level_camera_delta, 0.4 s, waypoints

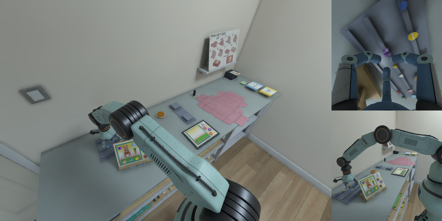R -356 722 460, 1 100 0, 43 0 90, 28, tips 0 -22 133, 19 11 133, -19 11 133. Base. Camera 769, 0 68 73, 100 0 0

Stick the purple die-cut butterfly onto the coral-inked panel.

R495500498500502501499t500499500i500500500m500500500 B500500500
